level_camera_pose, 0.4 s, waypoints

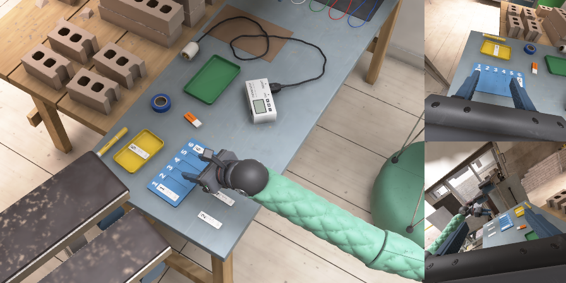R 111 1107 1237, -63 7 -77, -72 30 62, 110. L -87 1283 776, -66 56 50, 61 1 79, 60. Camera 1424, -3 83 55, 100 3 0
R528777559437507423428530562110 L478821444434556550561501579060

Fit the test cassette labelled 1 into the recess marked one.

R528777559437507423427530562110 L480820444435556550561500579060
